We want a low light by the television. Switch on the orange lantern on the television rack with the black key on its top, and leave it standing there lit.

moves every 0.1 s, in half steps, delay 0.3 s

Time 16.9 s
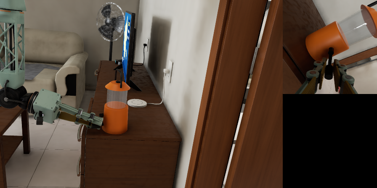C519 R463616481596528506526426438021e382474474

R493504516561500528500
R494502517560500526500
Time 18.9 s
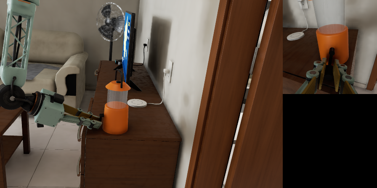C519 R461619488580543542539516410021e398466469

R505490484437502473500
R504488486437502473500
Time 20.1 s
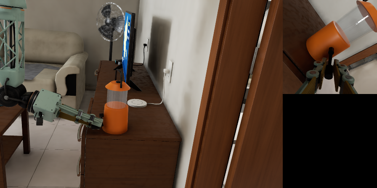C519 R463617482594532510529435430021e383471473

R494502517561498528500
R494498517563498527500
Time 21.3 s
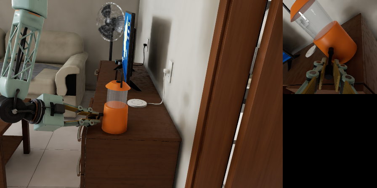C519 R458616493569529566522578442021e410477467

R508510482424504471500
R508506482427504472500
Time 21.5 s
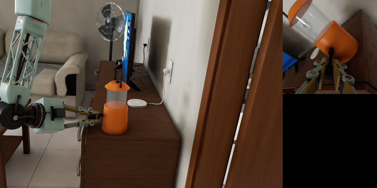C519 R458616492569528567526577441021e411479467

R506502483430504473500
R506500483433504474500
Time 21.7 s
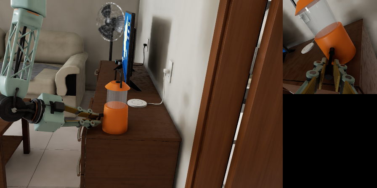C519 R459617491573536559534555424021e406473468

R505498484434502473500
R505496484437502473500
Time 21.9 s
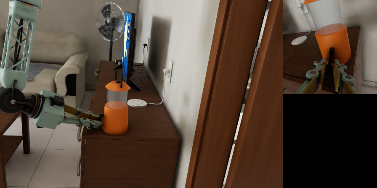C519 R460618489577541548539529413021e401467469

R505492484437502473500
R505490484437502473500
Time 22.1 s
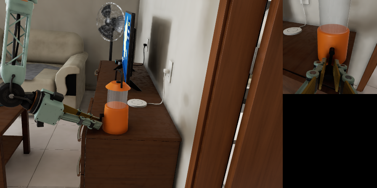C519 R461619487582544537540503408021e395465470

R503488485437502473500
R503486485437500473500
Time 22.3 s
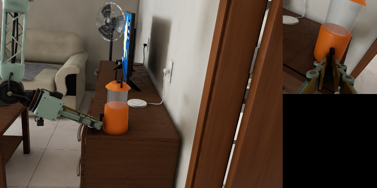C519 R462619485586543527539478410021e391465471

R502484487436500472500
R503484489444500474500
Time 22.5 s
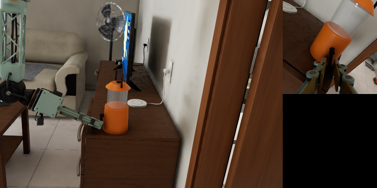C519 R462618483590540517535455418021e387466472

R499496498489500492500
R495508507539498512500
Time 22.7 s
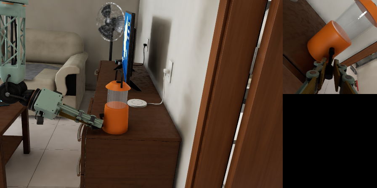C519 R463617482594534508530434431021e384470473

R494512510562498525500
R493510513562500529500
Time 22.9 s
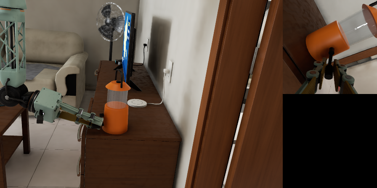C519 R464615481597526501523418447021e381475474

R494508515561500530500
R494506515561500528500
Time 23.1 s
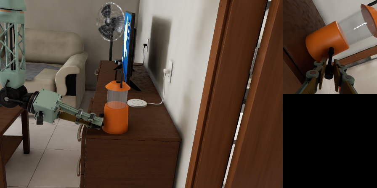C519 R463616481596528505525426438021e382474474

R493504516561500528500
R494502517561500528500
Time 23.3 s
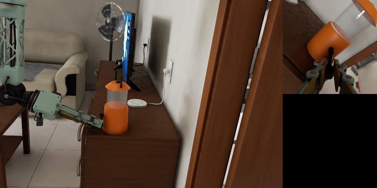C519 R462617483592536513532446422021e385469473

R494498517561498528500
R494496517563498527500
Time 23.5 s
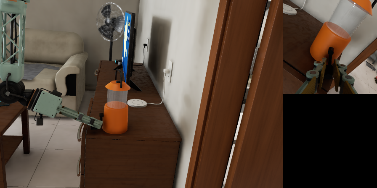C519 R462618484589541522537468412021e388466472

R494494517567498525500
R494492517569498525500
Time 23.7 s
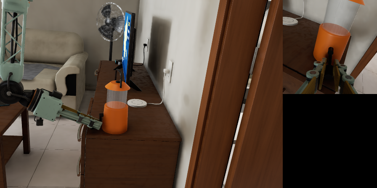C519 R461619486584544531538493408021e392464470

R495488519573498528500
R494486517576498529500
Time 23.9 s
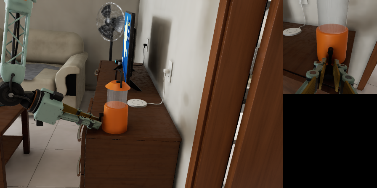C519 R460618488580544542538518409021e397465469

R495482516578498529500
R498490508545498514500
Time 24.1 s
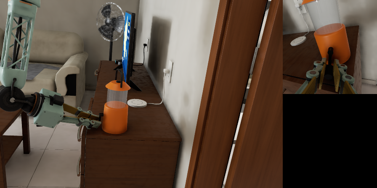C519 R459618490576540552534543417021e402468469

R504502495484498488500
R507512487440500471500
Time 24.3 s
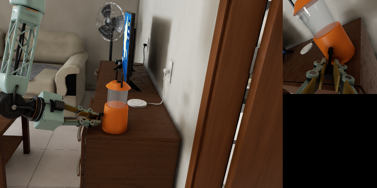C519 R458616492571533562527568432021e407474468

R509512483423502470500
R508510482422504471500
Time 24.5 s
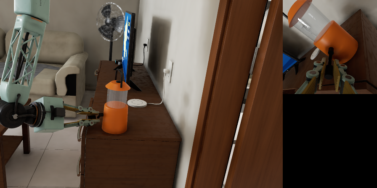C519 R458615493569526568521582447021e411480467

R507506480427504472500
R505502481433504474500
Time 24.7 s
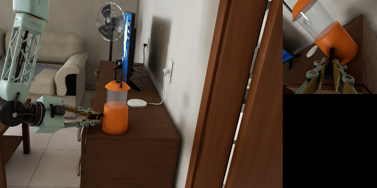C519 R459617492571531563531567432021e409476468

R503500485442504478500
R500498491465502487500
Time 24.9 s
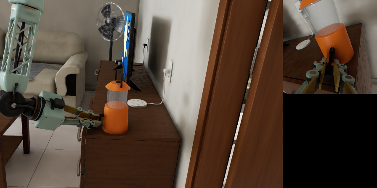C519 R460618490575539553537542417021e403469468

R498498497488502495500
hold
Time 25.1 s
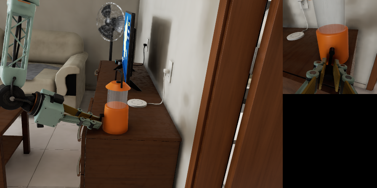C519 R461619488580543543540516410021e398466469

hold
R500500500500500500524
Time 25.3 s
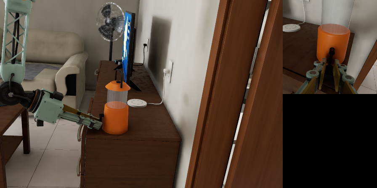C519 R461619487582544535539501408021e394464470

hold
hold
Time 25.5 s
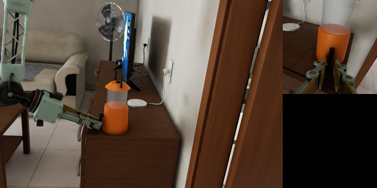C519 R461619487583544535539500408021e394464470

hold
hold
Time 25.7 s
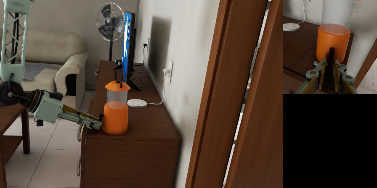C519 R461619487583544535539500408022e394464470

hold
R494496497
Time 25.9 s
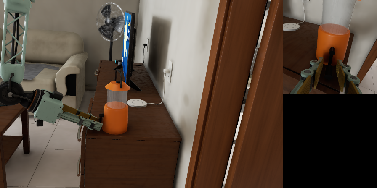C519 R461619487583544535539500408045e394464470

R473484488
R455470482504504503500
R453458481511512508500
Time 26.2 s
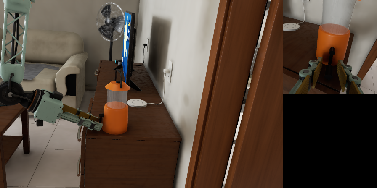C519 R461619487583544535539500408045e394464470

R462452485519520514500
R473444488521524518500
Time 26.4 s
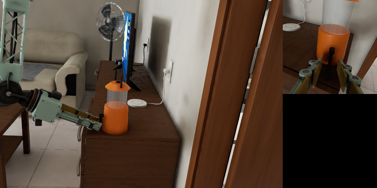C519 R458617486583544535539500408045e392463470

R479442491521524518500
R488438495521524518500
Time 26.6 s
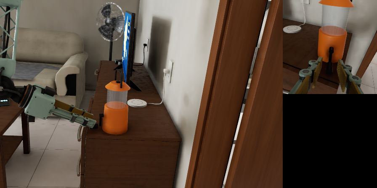C519 R453613484582545535536505407045e386458470

R494436497521526518500
R500436500522524520500
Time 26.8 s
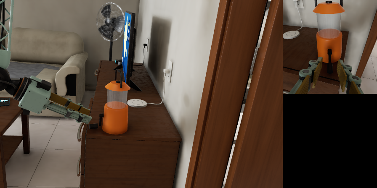C519 R450607482582547532528515405045e383450469

R503436501522524520500
R508436502521524518500
